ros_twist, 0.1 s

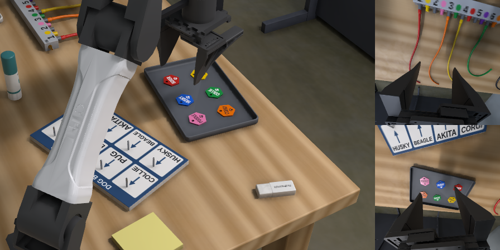R 395 -69 916, 0 0 -100, -32 95 0, 75. L 397 295 928, -7 1 -100, 2 100 1, 75. Camera -58 -820 1571, 40 63 -67, 86 -50 4

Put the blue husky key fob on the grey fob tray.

finished: true
